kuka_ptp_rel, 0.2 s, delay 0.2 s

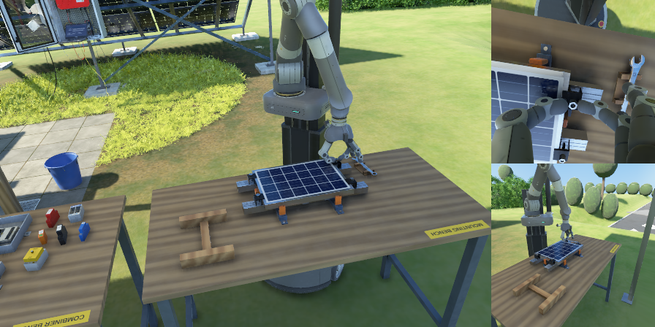R joints -33 32 36 142 -66 24 -26, 188 297 85, 0 0 -100, -79 62 0, 14, tips 0 -21 157, 30 96 176, 0 17 160, -30 98 175. Torso joints 866. Base. Camera 1420 777 869, -67 -53 -51, -58 81 -9

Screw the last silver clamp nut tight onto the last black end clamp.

PTP_REL {A1 0.74, A2 -0.29, A3 -0.10, A4 0.66, A5 -0.48, A6 -0.49, A7 -1.83}
GRIP(15.3)
SET_index({index_x 0.0, index_y 10.4, index_z -6.5})
SET_ring({ring_x 0.0, ring_y 10.7, ring_z -7.2})
